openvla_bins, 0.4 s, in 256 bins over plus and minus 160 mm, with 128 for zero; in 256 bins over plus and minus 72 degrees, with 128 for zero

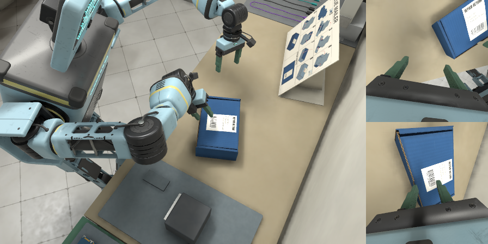R 79 -26 1156, 50 52 69, 86 -19 -48, 46. L 180 -231 1229, -2 70 71, -80 42 -43, 90. Base. Camera 1072, -2 -54 -84

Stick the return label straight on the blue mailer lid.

127 127 127 128 127 129 107 128 128 128 128 128 128 209 128 128 128
